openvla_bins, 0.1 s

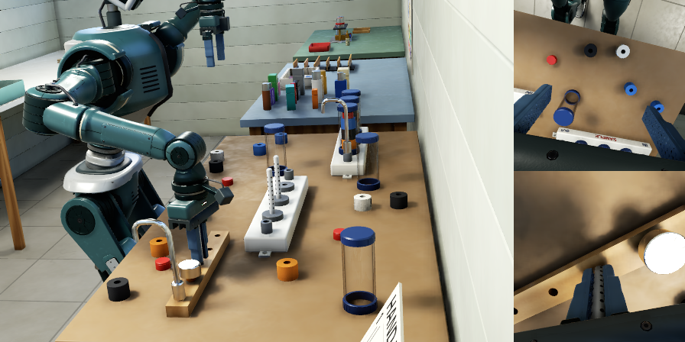R -110 161 1328, 10 95 30, -43 31 -85, 11. L -114 -312 1912, 8 95 30, 18 -31 93, 110. Base. Camera 588, -8 -95 -30

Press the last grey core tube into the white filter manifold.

128 122 126 128 128 128 0 128 128 128 128 128 128 255 128 128 128
